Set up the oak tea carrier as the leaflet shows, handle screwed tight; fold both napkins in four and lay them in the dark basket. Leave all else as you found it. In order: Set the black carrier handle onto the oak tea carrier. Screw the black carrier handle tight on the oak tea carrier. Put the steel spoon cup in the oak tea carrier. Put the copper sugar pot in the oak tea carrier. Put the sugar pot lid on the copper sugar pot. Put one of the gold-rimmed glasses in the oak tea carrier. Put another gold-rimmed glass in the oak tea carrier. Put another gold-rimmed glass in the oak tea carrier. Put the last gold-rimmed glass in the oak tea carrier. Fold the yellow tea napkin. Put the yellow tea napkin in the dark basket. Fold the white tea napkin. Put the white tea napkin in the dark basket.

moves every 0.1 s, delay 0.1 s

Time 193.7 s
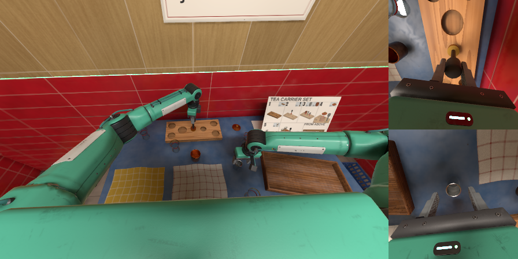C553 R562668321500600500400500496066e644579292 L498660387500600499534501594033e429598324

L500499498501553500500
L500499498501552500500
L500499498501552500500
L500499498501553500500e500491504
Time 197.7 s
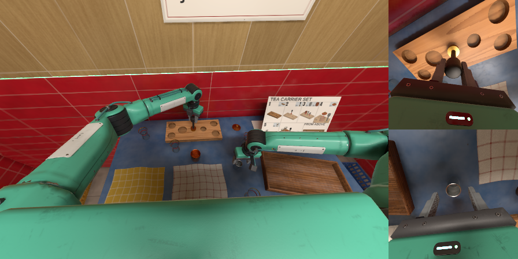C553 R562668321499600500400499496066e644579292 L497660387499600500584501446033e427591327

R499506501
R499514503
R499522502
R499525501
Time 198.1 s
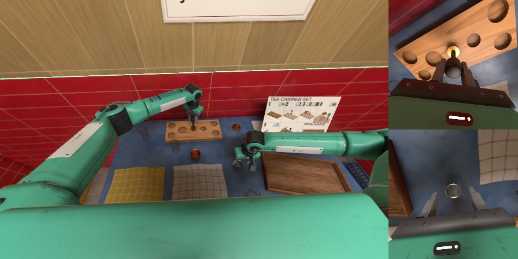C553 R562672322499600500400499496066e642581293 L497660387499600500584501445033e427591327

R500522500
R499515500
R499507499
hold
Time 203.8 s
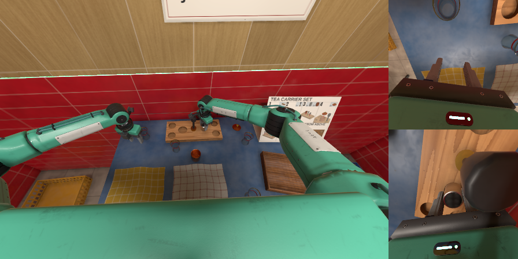C553 R517678388501600500446501584039e583595329 L421656345501600500598499480048e354584281

hold
hold
R501499499500501500515 L512500498500497500538
L524502496500493500500
L538504495500489500500
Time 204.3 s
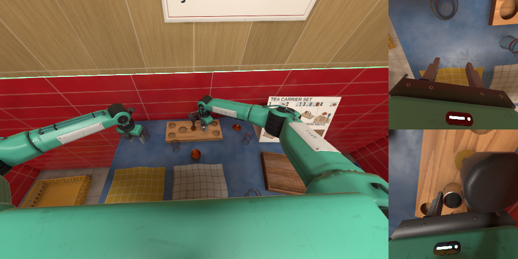C553 R517678388501600500447501585054e583595329 L425656345501600500599499485080e356585283

L548505494500485500500
L553506493500482500500
R501497499 L552506493500481500500
R501489498 L549505493500481499500
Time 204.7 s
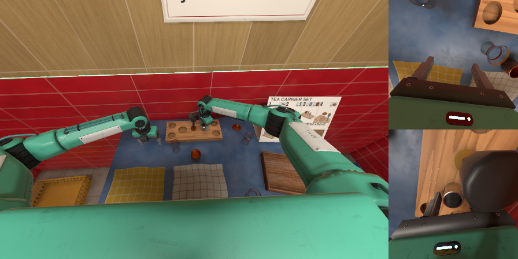C553 R517678388501600500446501584054e582595329 L446659343500600501600499510086e367594293

R504481499 L548505494500481499500
R517477501500499501500 L547505494500481500500
R531479502500498501500 L548505494500481500500
R545487504500498500500 L548505494500481500500
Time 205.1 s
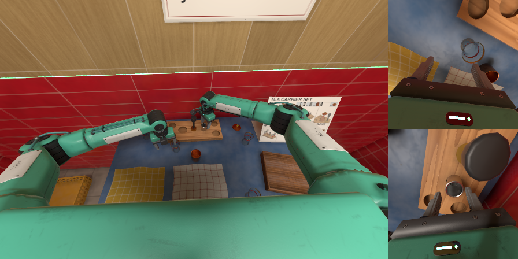C553 R523670389500600500445500584054e591590329 L466662340501600501593499537086e381602302

R551493505500497500500 L549505493500481499500
R553496505500497500500 L550506493500482499500e541516516
R553496504500497500500 L551506493499482499500
R554496504500497500500 L550506494500482500500
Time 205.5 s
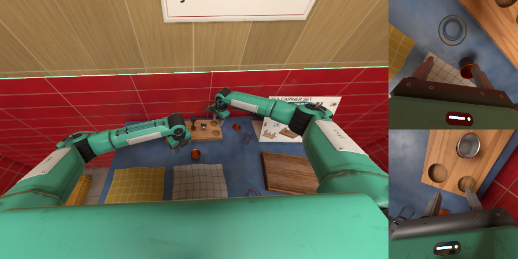C553 R545668392500600501442500581054e604587324 L487664338501600500579499561086e398610309

R554496505500497500500 L547506494500484500500
R553496505500497500500 L535508495500489500500
R551497505500497500500 L520510496500494499500
R544506504500497500500 L507508498500497499500
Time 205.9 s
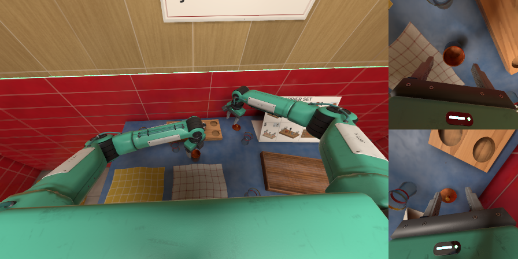C553 R568667394500600500438499578054e615585318 L502668336501600500567500574086e412615311

R535517503500497500500
R520522501 L499499499
R507518500
R500510499
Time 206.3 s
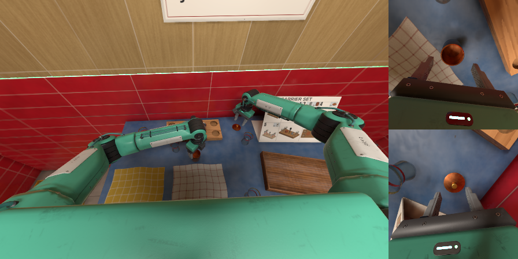C553 R578675395499600500436500577054e617588316 L503669336501600500566499575086e413616310

R499502499
hold
hold
hold
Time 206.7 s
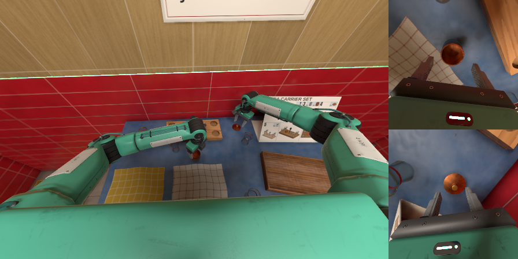C553 R578676395500600500436499577054e617589316 L503669336501600500566499575086e413616311

hold
L496507500
L494516501
L494524500
L496528500500500501500
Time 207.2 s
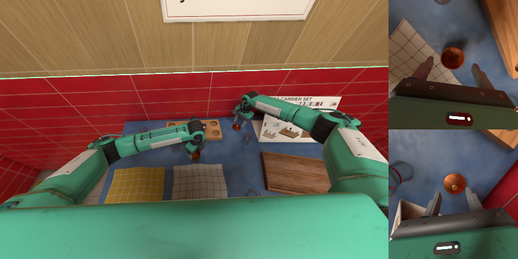C553 R578676395500600500436500577054e617589316 L502675337501600500567500575086e412617309

L497525500
L499518499
L499509499
L499502499
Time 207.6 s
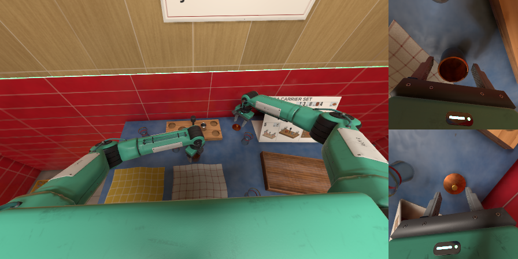C553 R578676395499600500436499577054e617589316 L501684337500600500566500575086e413620307

hold
hold
L499499499501500500460
L499499499501500500460
L499499499500500500460
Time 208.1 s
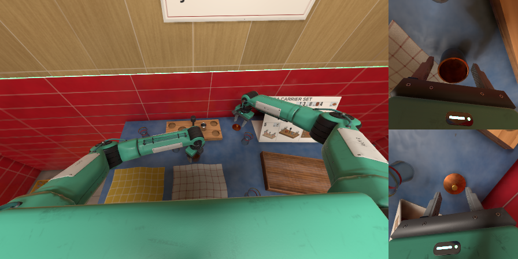C553 R578676395500600500436499577054e617589316 L501684337500600501566500575063e413620307

L499499499500500500460
L499499499500500500490
L499499499500500500490
L499493499500500500490
L499484499
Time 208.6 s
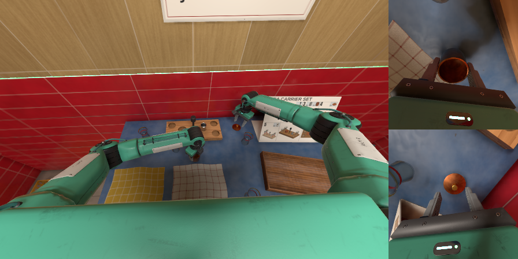C553 R578676395500600500436499577054e617589316 L501684337500600500566500575059e413620307

L499471499
L499458498500499499500
L497450502500498500500
L494448509500498500500
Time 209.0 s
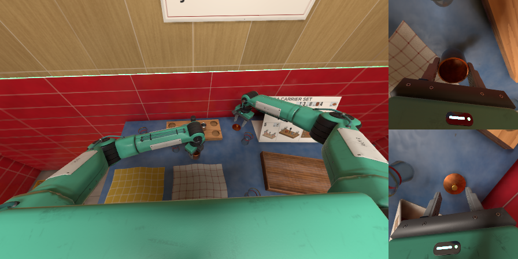C553 R578676395500600500436499577054e617588316 L501670337500600501566499575059e411615311

L490454519500498500500
L485463530500498500500
L481472539500498500500
L479482545500497500500
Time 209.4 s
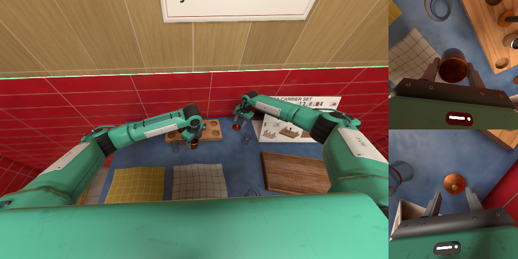C553 R578676395500600500436499577054e617589316 L496652347500600501563499577059e409606316

L477488548500497500500
L477490548500498500500
L477493548501498500500
L478499547501498500500
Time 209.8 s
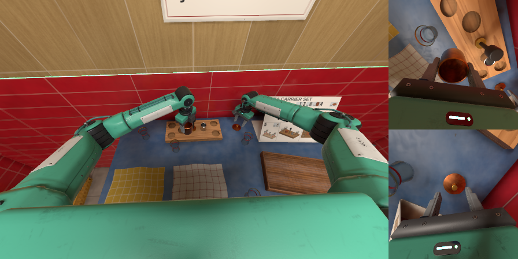C553 R578676395500600500436500577054e617588316 L487647368500600499561500580059e408599319

L480513542501497500500
L485530532
L491543519501498500500
L496547508501498500500
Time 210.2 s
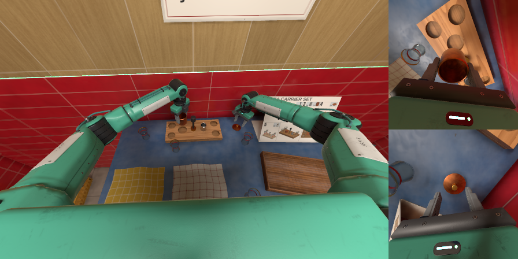C553 R578676395500600500436499577054e617588316 L480656385500600499558500582059e412600320

L499542501
L500531498501499500500
L500518498
L500507498
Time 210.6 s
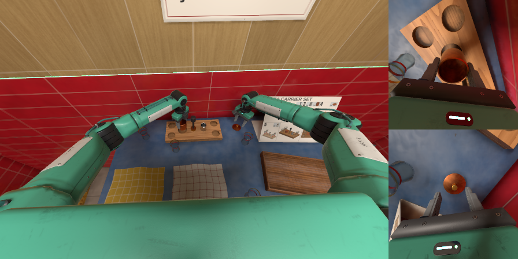C553 R578676395500600500436499577054e617588316 L479672386500600500556500583059e416606317

hold
hold
L499499498
L498501498
L497503498
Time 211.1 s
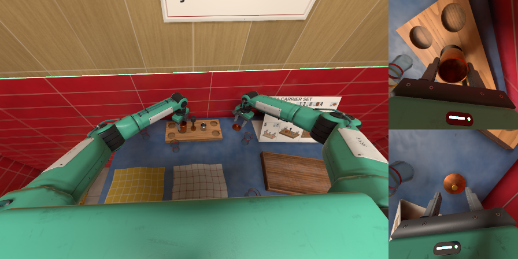C553 R578676395500600500436499577054e617588316 L479673386500600500556500583059e416606317

L497504498
L498504498
L498504498
L499504498
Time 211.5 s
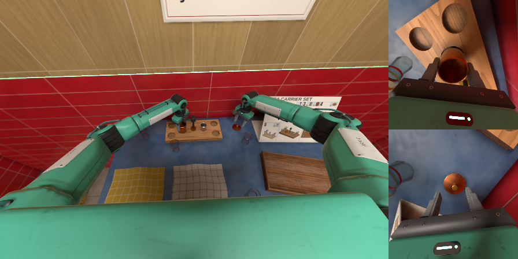C553 R578676395500600500436500577054e617588316 L478675385500600500556500583059e416607317

L499504498e504498502
L499504499
L499504499
L500504498
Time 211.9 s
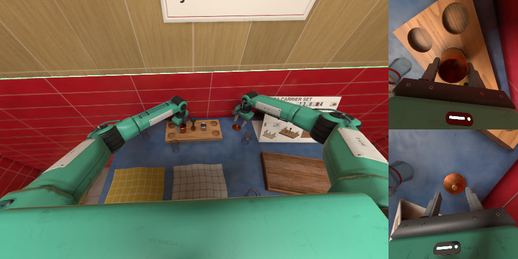C553 R578676395500600500436499577054e617589316 L478678385500600500556500583059e416607317

L499504499
L499504499
L499505499
L499505499
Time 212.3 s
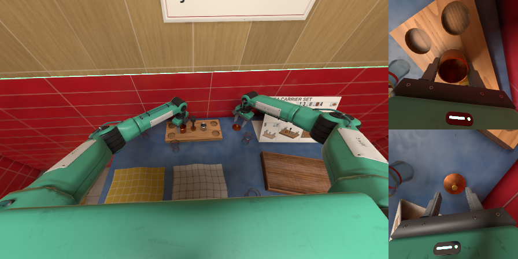C553 R578676395500600500436500577054e617589316 L478680385500600500556500583059e417608316

L499504499
L499499499
hold
hold
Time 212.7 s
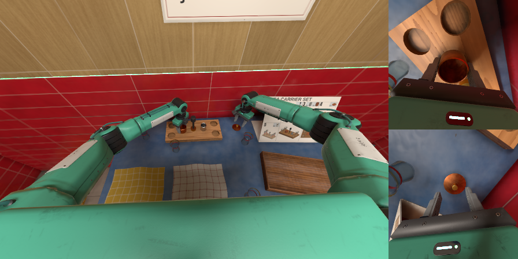C553 R578676395500600500436499577054e617589316 L478681386500600500556500583059e417608317

hold
hold
hold
R497508500500500500492 L499499498
R496517501
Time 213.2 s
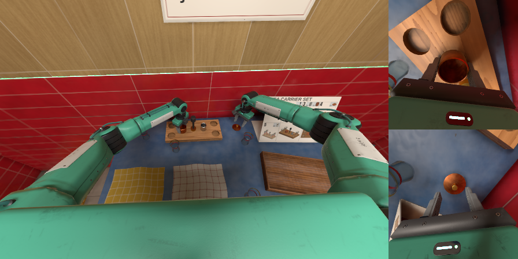C553 R578677396499600500436499577047e616589316 L478681385500600500556500583059e417608316

R496521500500500499500
R498518499
R499510499
hold
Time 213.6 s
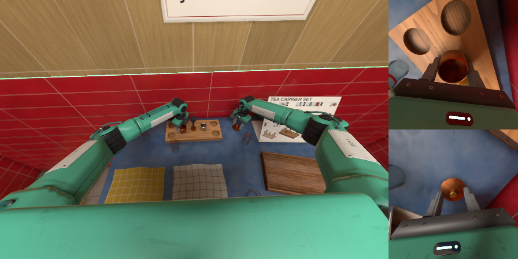C553 R577685396500600500436500577046e612593317 L478681385500600500556500583059e417608316

hold
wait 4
R500498498
hold
hold
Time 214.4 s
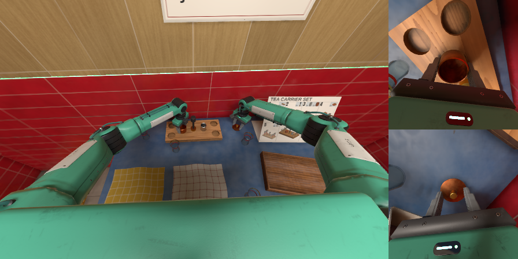C553 R577685396500600500436500577046e613593317 L478681385500600500556500583059e417608316

hold
R498498499500500500460 L499499499500500500515
R498498499500500500460
R499499499500500500468
hold
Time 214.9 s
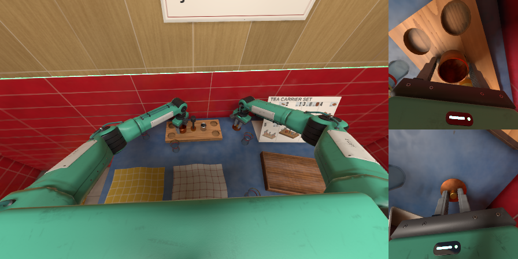C553 R577685396500600500436500577015e612593317 L478681385500600500556500583074e417608316

hold
hold
R500493498 L499494499
R500483498 L499484499
R494471499 L497471498500498500500
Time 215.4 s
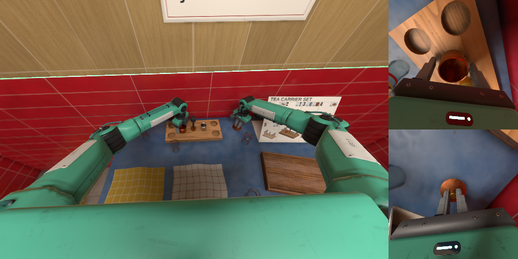C553 R577682395500600500436500577014e614592317 L478678385500600500556500583074e416607316

R486460498 L492459497500493500500
R474457496 L480460496500488499500
R460464494 L465472494500484499500
R450471494 L454485493499482500500
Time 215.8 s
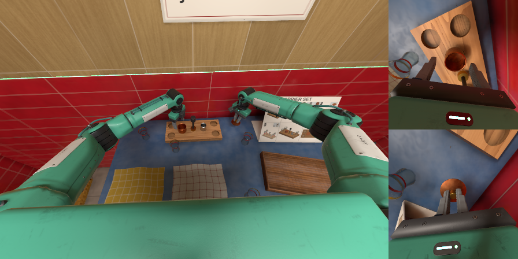C553 R567666395500600500436500577014e614585319 L470664384500600501542499591074e405604316

R448474494 L452493493499482500500
R449475494 L454496492500482500500
R450475493 L455497492500482500500e470497485
R450475493 L455496493500482500500
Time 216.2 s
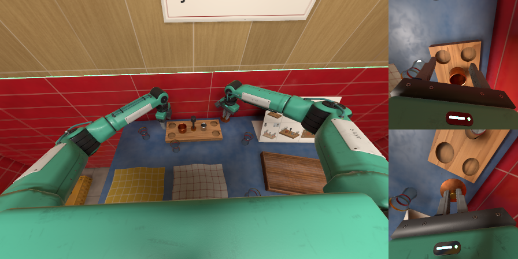C553 R546656392500600500436500577014e607582324 L451662381500600501516499599074e391603308

R450475493 L455496493499482500500
R449475494 L454497492499482500500
R449474494 L453496493500482500500
R449475494 L453496492500482500500
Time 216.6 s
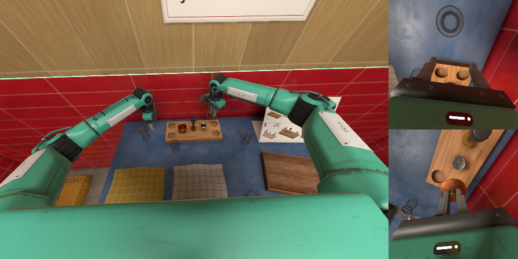C553 R524646390500600500436500577014e595579331 L431661379500600500489500599074e379602300

R450475493 L453496492500483500500
R451475493 L461500493500487500500
R450475493 L474505495500492500500
R450477494 L487506497500496500500
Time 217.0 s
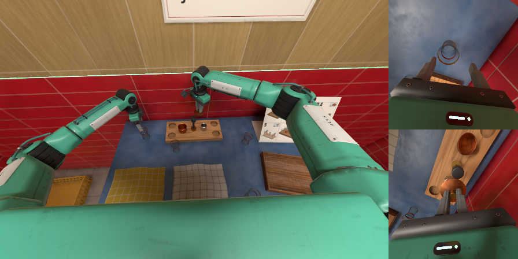C553 R502635388500600500436500577014e579575336 L415661376500600500470500595074e372602293

R450480494
R455494494
R462516494 L502499499
R474537496
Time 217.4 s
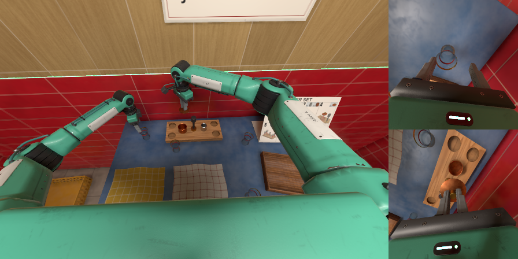C553 R483634386500600500436500577014e562574337 L414662376500600500469500595074e371602293

R488549498
R499553499
R503552499
R502543498
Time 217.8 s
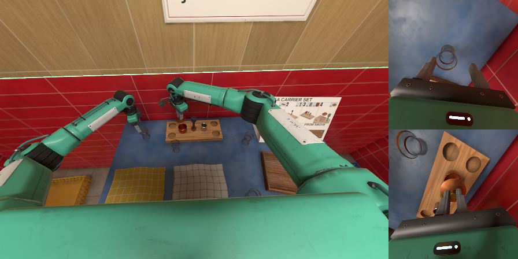C553 R479656386500600500436500577014e555585334 L414662376500600500469500595074e371602293

R501531498
R501518499
hold
hold
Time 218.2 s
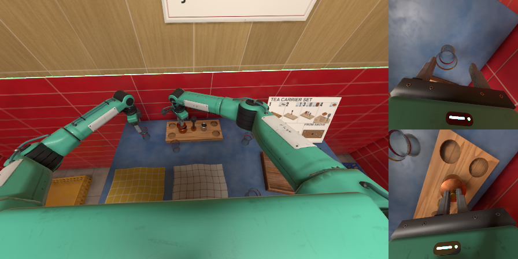C553 R479666385500600500436500577014e553589333 L414662376500600500469500595074e371602293

hold
hold
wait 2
R502499499 L502498499
hold
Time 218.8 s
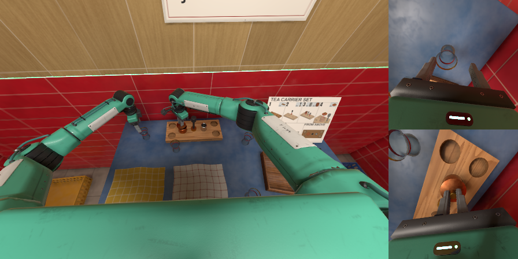C553 R479666386500600500436500577014e553589333 L414662376500600500469500595074e371602293

hold
R502499498
hold
hold
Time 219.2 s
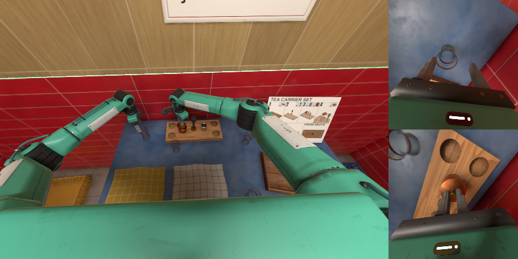C553 R480666385500600500436500577014e554589333 L414662376500600500469500595074e371602293

R502500499
R504501499
R504503500
R504503500
R503503499
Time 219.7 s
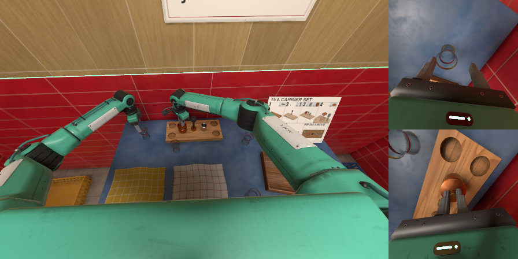C553 R480667386500600500436500577014e554590333 L414662376500600500469500595074e371602293

R502503498
R501504498
R501504499
R501504499
